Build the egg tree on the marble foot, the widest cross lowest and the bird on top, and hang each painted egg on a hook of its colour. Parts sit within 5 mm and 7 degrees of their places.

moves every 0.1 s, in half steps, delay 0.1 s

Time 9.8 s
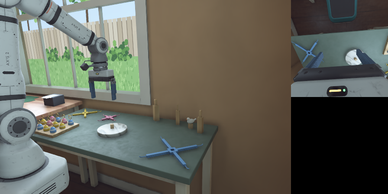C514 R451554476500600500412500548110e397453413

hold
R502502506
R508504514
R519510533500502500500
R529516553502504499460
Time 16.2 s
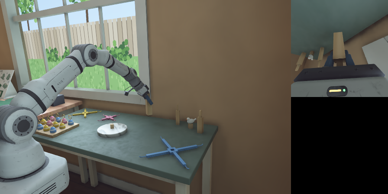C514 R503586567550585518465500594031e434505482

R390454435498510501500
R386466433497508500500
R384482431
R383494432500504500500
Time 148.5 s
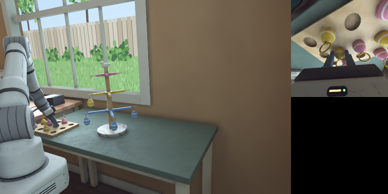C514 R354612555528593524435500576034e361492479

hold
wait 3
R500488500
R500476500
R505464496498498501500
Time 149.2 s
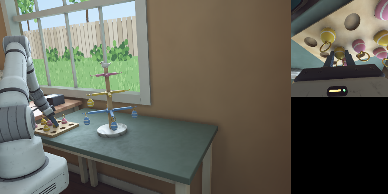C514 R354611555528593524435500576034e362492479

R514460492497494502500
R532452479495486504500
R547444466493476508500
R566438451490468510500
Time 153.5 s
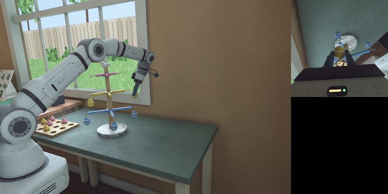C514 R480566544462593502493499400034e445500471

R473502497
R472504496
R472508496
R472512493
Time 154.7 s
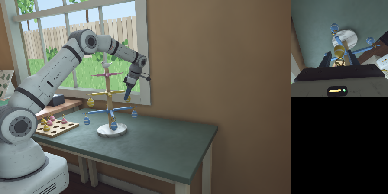C514 R469570542462593503493500400052e438491468

R500500500
hold
hold
hold
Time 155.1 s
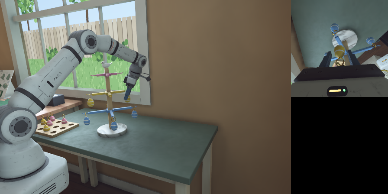C514 R469570542462593503493500400052e438491469

R504488499
R512474499
R519454499
R522442496
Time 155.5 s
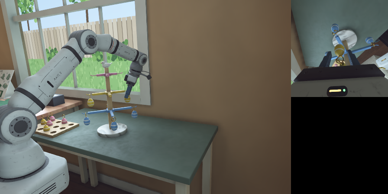C514 R471567542462593503493500400052e438491468

R519436489
R512436476500498497500
R499426456498498494500
R488414437498496491500
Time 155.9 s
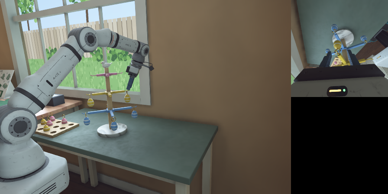C514 R474554538464593503494500400052e439489466

R475408422499494488500
R463410416499492486500
R448420416499490486500
R434432424499484486500
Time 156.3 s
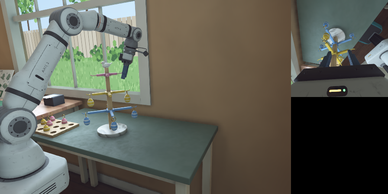C514 R468535522472596501498501400052e429473452

R420452442499480486500
R409472461499476486500
R394494481500470487500
R382510498500466490500
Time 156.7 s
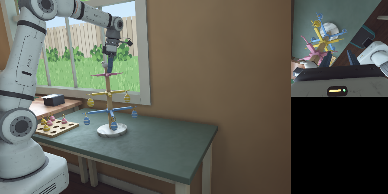C514 R451527511483598498513501401052e413460436

R376526510501464492500
R377538519501462494500
R380548519500462497500
R380554519500462500500
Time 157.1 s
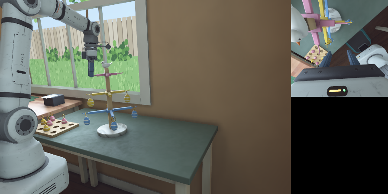C514 R426533513489599495539500408052e401457430

R383562517500464503500
R387568516498466507500
R391576521494468509500
R396580527491472512500
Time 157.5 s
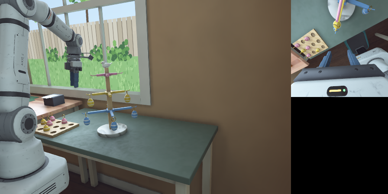C514 R402546516489599491561499421052e396457433

R400584537491476512500
R406584545493480510500
R410584549493482510500
R409586552493482510500
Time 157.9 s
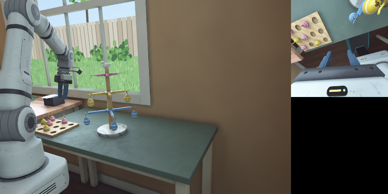C514 R381563523485597482574499433052e391463449

R412586555492482509500
R413586557492484509500
R417584556493484508500
R422580555493486508500
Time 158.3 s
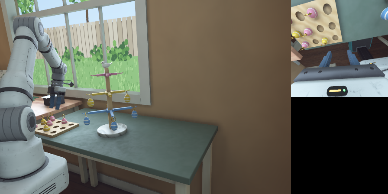C514 R363581534483595474582499443052e384476468

R431568548495488506500
R446554538495490504500
R465536526497494502500
R477522517498496504500
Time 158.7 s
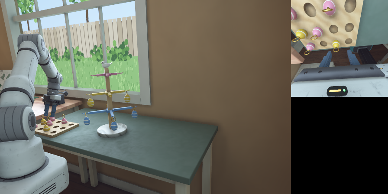C514 R349594543483593468587499451052e376491482

R489510508
R497504502
hold
hold
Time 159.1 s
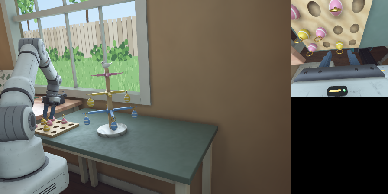C514 R347596544482593467588500452052e374495485

hold
hold
R499508498
R498518494499502498500
R493538488
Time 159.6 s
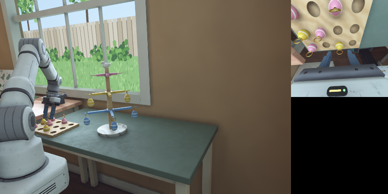C514 R347597544482593467587500451052e374495485

R491552484
R489558481
R491552482
R492538486
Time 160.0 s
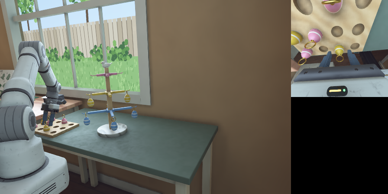C514 R345608541482593467587499451052e373498487

R496524491
R496510495
hold
R500500500
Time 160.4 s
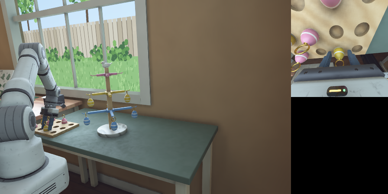C514 R344612539482593467587499451052e372500488

R501500502500502500478
hold
hold
hold
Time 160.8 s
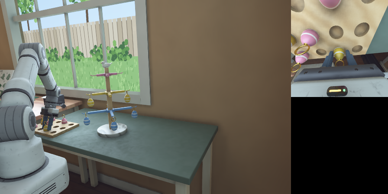C514 R345612539482593467587499450036e372500488

hold
hold
R499498498500500500494
hold
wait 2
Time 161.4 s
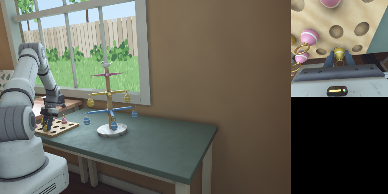C514 R344612539482593467587499450034e372500488

hold
hold
R500490500
R502478499503500500500
R505466496503502500500
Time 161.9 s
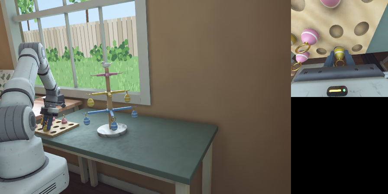C514 R344611539482593467587500450033e372499488

R511460492502508499500
R524454482503518498500
R541448467506530495500
R561440455508544491500
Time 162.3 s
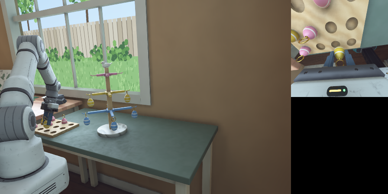C514 R348603536480594472582500442033e374492483

R577436446510552490500
R585436440509558488500
R591438438508560487500
R595444437505562486500
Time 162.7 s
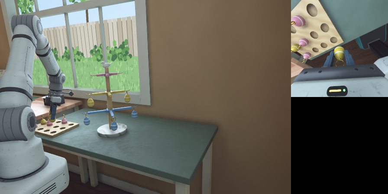C514 R364590525478597487554501416033e384474466

R601450438503562488500
R604458438501562492500
R605462437500562493500
R605464437498562494500
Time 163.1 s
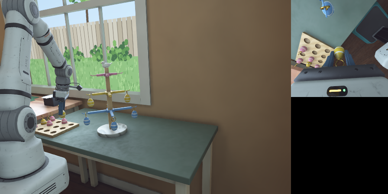C514 R386580512481598499511501401033e392462446

R604464435498560497500
R603462434499560498500
R604462435500562500500
R607462443501564502500
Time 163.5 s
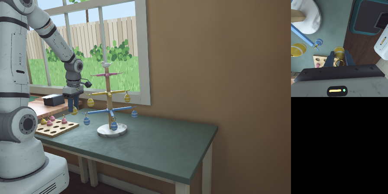C514 R407572499484598507468501405033e397456428

R614466456502566506500
R621474475504568509500
R625482494510570510500
R621490512513566510500
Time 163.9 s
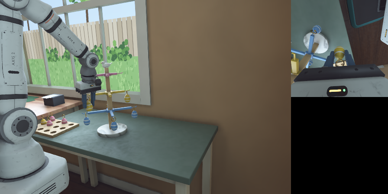C514 R431566491484597518427500432033e399454418

R609494524514558509500
R590498531515548506500
R570502530512536503500
R543504528508524501500
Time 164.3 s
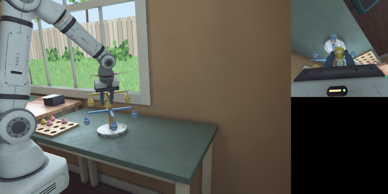C514 R452565496487594533406500465033e406456422

R522506523504514499500
R507504512
hold
hold
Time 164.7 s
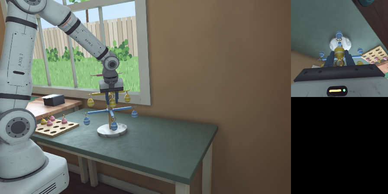C514 R456566500490593537404501473033e410457425

hold
R500500500501500502500
hold
hold
hold
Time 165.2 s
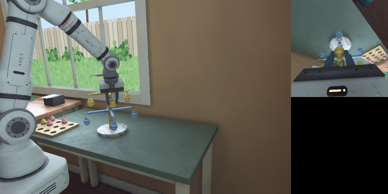C514 R456566500490592537404500473033e410457425

R497500510
R494502519
R490506527
R490508530
R491510529
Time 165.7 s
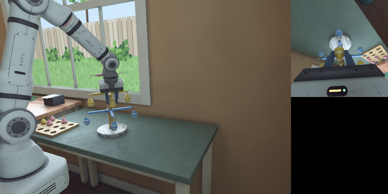C514 R455566503490592537404500473033e410457427

R492514526
R494514522503502500500
R496514518503502500519
R497508510500500500500
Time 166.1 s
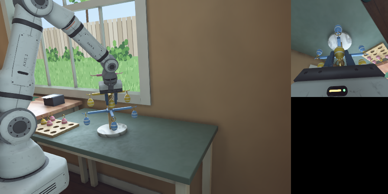C514 R453569509490592538404500473033e412458430

hold
hold
hold
R500500500
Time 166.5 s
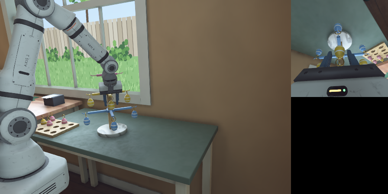C514 R453570510490592537404500473052e413459432

hold
hold
R502490496
R503476490
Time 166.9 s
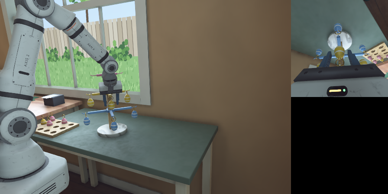C514 R453570510490592537404500473052e413459432

R504454482
R502440476
R495438479500502500500
R479444485498504501500
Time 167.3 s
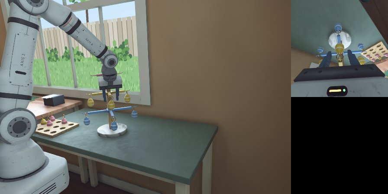C514 R453562507490592538404500473052e409457426

R452450498497510500500
R424456509496514498500
R400466519494516499500
R388478530494518499500
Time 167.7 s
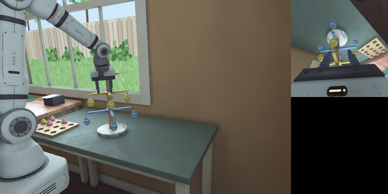C514 R444551506493593537402501480052e400454418

R383494540496518501500
R381508544496516501500
R387524549496512501500
R390538554497508502500
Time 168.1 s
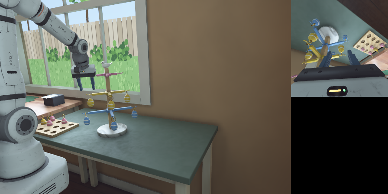C514 R420549513498594534400501493052e394453414

R394550556497506502500
R398556558498506501500
R400558557498508501500
R399556555500508503500
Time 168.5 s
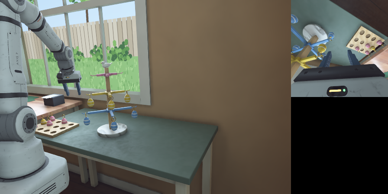C514 R398558524500595531400501498052e392455426

R396552555501510502500
R394550556501512502500
R394550556501514502500
R394550556501516502500
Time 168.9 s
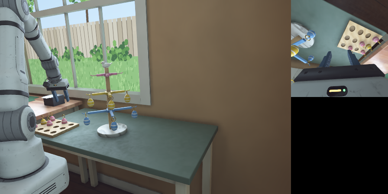C514 R376569535502595531400501506052e386460442

R396550557501516502500
R397550559501516502500
R401552561501516502500
R402554560502516499500
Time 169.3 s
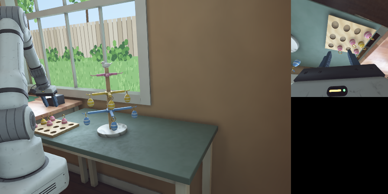C514 R354579546506595531402500517052e374469457

R405556560502514499500
R411554558503514500500
R427544549503512500500
R443534540503508500500
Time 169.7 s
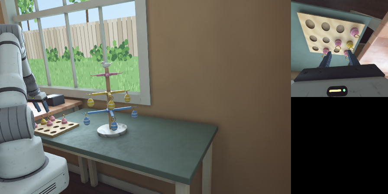C514 R334590558510595531404501528052e361483470

R460524527501506502500
R477516517501504502500
R490506507
hold
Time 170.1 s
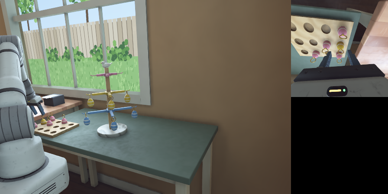C514 R325596564511594531406500533052e354492476

hold
R500500500
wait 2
R502508503
R503520508
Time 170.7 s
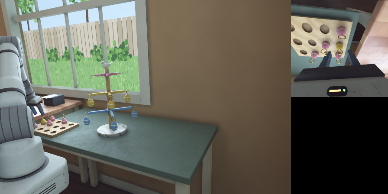C514 R324596565511594532406500533052e354492476

R505538514
R504552519
R505558521
R506556518
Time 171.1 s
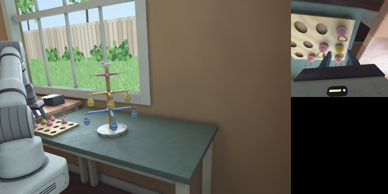C514 R325605568511594531406500533052e354497479

R507540512
R505524506
R502508503500502500500
hold
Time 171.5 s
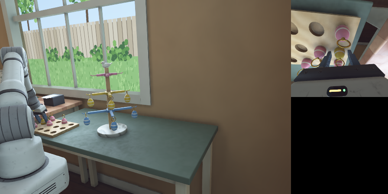C514 R326612570511594532406500533052e353503483

R500500500500500500500
R500500500500500500478
hold
hold
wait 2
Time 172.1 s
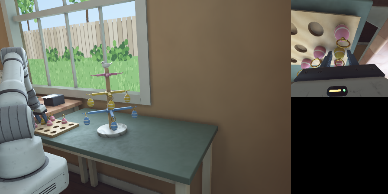C514 R326612570511594531406500534044e353504484

hold
hold
R500500500500500500494
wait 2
R500488500
R500478500
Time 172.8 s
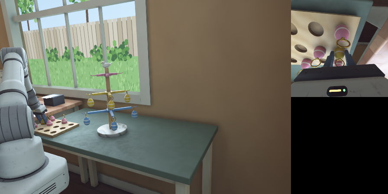C514 R326612570511594531406500534034e353504484

R503468500
R508466501500506500500
R526462505500516500500
R543460508498528501500
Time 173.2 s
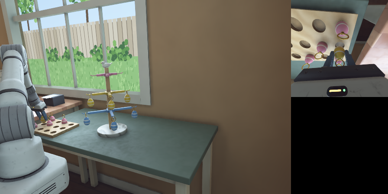C514 R327606571512594531407500537034e354501482

R566454511498540501500
R582448514497552500500
R601444515497564500500
R611444515497570502500
